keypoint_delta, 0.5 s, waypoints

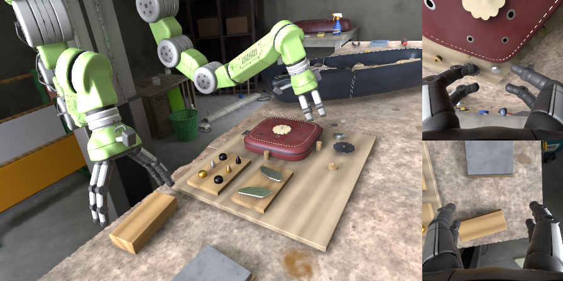R -194 337 431, 19 94 -27, -69 -7 -72, 126, tips 18 -74 147, 18 74 147, -18 74 147, -18 -74 147. L 283 369 790, 36 93 -9, 23 0 97, 53, tips 18 37 139, 18 -32 132, -18 -31 131, -18 31 131. Base. Camera 472, -6 47 88, 99 12 0

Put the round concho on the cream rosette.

R500500499499501502501500500 L549500484477500525527500539t500494494i500503499m500503499r500497499 B499500500
